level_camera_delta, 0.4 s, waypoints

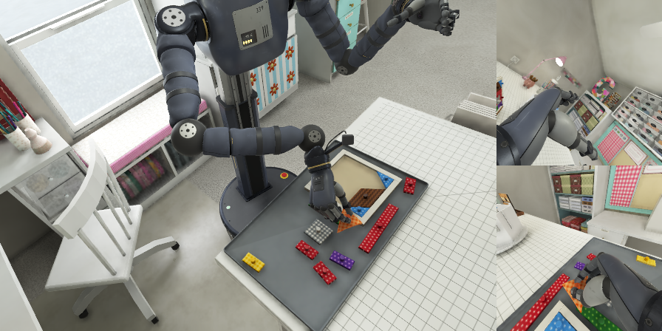R 158 721 447, 56 79 -26, -42 0 -91, 1, tips 15 34 124, 16 57 125, 7 44 71, -10 41 63, -21 39 57. L 340 361 727, -66 -5 -75, -73 29 62, 96, tips 15 12 123, 21 -106 124, 4 -106 125, -13 -107 122, -28 -104 102. Camera 794, -10 74 67, 99 14 0

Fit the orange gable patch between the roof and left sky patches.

R576504620500535501499t500503499i500497499m500500500r500500500l500500501 L500500500500500500500
